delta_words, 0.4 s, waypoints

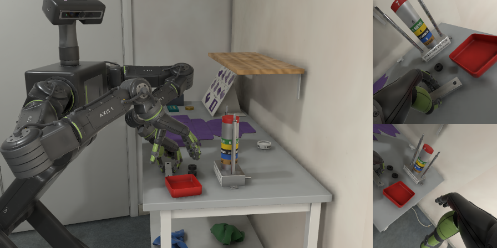R -35 384 1049, 1 100 1, 92 -1 39, 96, tips 15 -12 123, 21 106 124, 4 106 125, -13 107 122, -28 104 102. L -63 543 1358, 2 100 0, -99 2 -11, 20, tips 14 -29 124, 24 -63 126, 6 -64 125, -10 -43 56, -22 -42 51. Base. Camera 558, 0 27 96, 100 0 0

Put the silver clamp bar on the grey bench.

R right 0t500500500r500500500 L down 3 tipaway 0 open 15t501508501i499492500m500493500r500502503l501502503 B500500500
